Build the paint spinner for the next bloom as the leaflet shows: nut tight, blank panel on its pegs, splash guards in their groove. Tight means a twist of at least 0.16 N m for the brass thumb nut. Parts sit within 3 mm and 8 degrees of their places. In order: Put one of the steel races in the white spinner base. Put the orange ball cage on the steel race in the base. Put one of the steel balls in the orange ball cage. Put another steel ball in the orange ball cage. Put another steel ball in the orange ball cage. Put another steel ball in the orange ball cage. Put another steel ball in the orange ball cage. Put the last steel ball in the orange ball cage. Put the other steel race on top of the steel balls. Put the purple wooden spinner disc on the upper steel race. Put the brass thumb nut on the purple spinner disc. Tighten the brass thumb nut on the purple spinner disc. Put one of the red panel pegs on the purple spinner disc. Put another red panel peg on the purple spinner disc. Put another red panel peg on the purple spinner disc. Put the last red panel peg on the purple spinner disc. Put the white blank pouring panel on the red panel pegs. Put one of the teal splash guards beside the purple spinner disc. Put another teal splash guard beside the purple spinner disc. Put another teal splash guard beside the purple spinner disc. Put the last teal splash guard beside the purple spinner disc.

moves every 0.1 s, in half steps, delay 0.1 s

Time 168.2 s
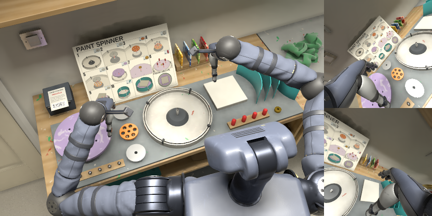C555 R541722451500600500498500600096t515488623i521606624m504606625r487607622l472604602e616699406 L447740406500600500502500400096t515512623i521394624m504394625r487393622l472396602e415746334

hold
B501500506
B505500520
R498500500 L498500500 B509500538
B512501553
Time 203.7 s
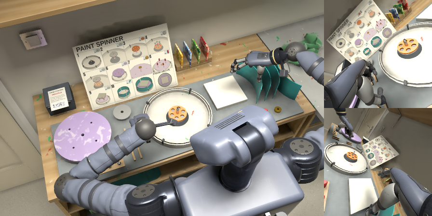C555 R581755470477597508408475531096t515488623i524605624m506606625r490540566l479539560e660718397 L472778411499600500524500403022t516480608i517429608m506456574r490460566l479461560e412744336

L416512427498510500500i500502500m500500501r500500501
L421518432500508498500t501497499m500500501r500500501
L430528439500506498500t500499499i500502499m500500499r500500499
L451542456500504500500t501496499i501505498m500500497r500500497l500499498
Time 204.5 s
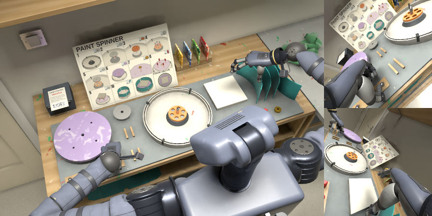C555 R581755470477597508408475531096t515488623i524605624m506606625r490540566l479539560e660718397 L449791391500600500516500401017t517475606i517431607m506457574r490460566l479460559e405725304

L500508500
hold
hold
L495510495t500498500i500502500
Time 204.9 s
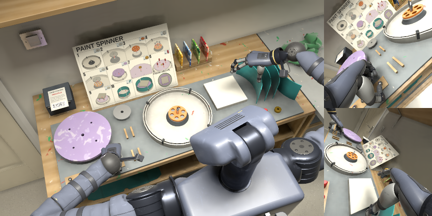C555 R581755470477597508408475531096t515488623i524605624m506606625r490540566l479539560e660718397 L449792391500600500516500401017t517476606i517431607m506457574r490460566l479461560e405725304

L492520490t501495500i501505500
L494522492
L497516497i500505500
L500508500t500498500i500505500
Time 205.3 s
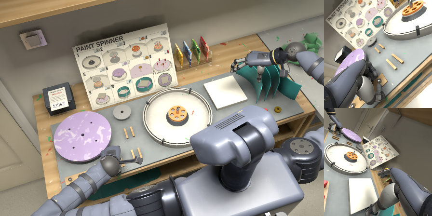C555 R581755470477597508408475531096t515488623i524605624m506606625r490540566l479539560e660718397 L448796389500600500516500401011t518472606i518435607m506457574r490460566l479461560e405725303

hold
Lt500498500i501505500
Lt500497500i501505500
Lt500497500i501505500
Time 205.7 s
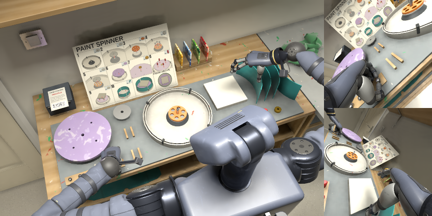C555 R581755470477597508408475531096t515488623i524605624m506606625r490540566l479539560e660718397 L448796390500600500516500401006t518469606i518440608m506457574r490460566l479461560e405725303

Lt500497500i499500500
L500502498t500501500i500501499
Lt500498499i500504498m500500499r500500499l500500499
Lt500496498i501507497m500500497r500500497l500500497
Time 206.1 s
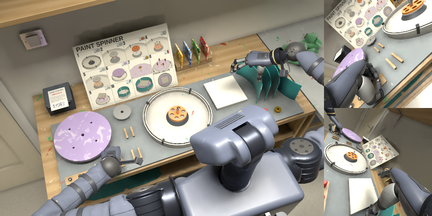C555 R581755470477597508408475531096t515488623i524605624m506606625r490540566l479539560e660718397 L448796390500600500516500401004t517467606i518441608m506457574r490460566l479461560e405725303

Lt501494497i502508496
Lm500500497r500500497l501500497
Lt501494497i502508496m500500497r500500497l501499498
Lm500500497l501499498
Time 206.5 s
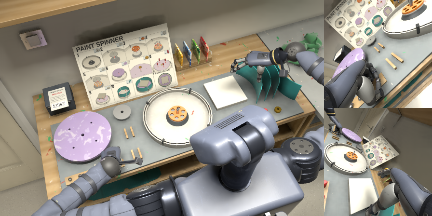C555 R581755470477597508408475531096t515488623i524605624m506606625r490540566l479539560e660718397 L448797390500600500516500401003t518467606i519441608m506456571r490460563l479461556e405725303

Lm500500497r500500497l500500498
hold
Lm500500497r500500497l500500498
hold
hold
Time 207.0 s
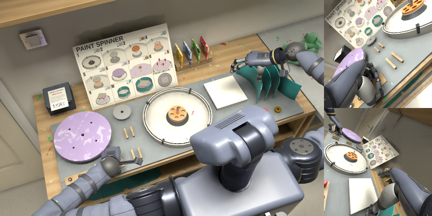C555 R581755470477597508408475531096t515488623i524605624m506606625r490540566l479539560e660718397 L448797390500600500516500401003t518467606i519441608m506456567r490460559l479460554e405725303

L500488500m500500497r500499498l500499498
L500472500
L500444500
L503424503500502500500m500499499r499499499l500499499
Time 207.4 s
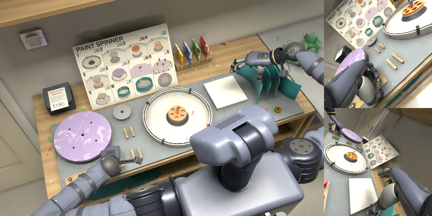C555 R581755470477597508408475531096t515488623i524605624m506606625r490540566l479539560e660718397 L448793389500600500516500401003t518467606i519441608m506456563r491459557l478459551e405723302

L513422513500504500500
L528432529500506500500
L547454552502510500500r500498500e500550570
L562474568502514500500
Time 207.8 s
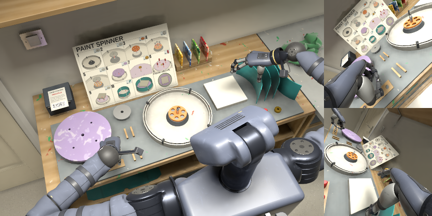C555 R581755470477597508408475531096t515488623i524605624m506606625r490540566l479539560e660718397 L452777394500600501513501401004t518467606i519441608m506455563r490458556l478458551e404725309

L571488576502516500500
L573492576504516501500
L575492577504516501500
L573492576504516499500
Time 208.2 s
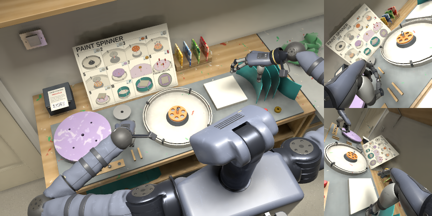C555 R581755470477597508408475531096t515488623i524605624m506606625r490540566l479539560e660718397 L467774410500600502501502400004t518467606i519441608m506455563r490457556l478458551e410740333

L573492576504518499500
L573492576504518499500e546520593
L573492576504516501500e549512589
L573492574504516501500e552508584
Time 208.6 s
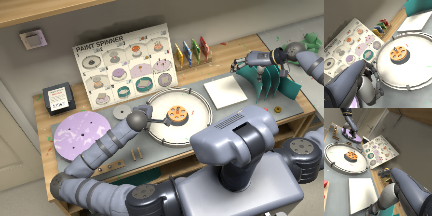C555 R581755470477597508408475531096t515488623i524605624m506606625r490540566l479539560e660718397 L481773425501600504490504401004t518467606i519441608m506455563r490457556l478458551e417745348

L571492574504516499500
L568496571504514499500
L559506563504512499500
L547518552502510499500
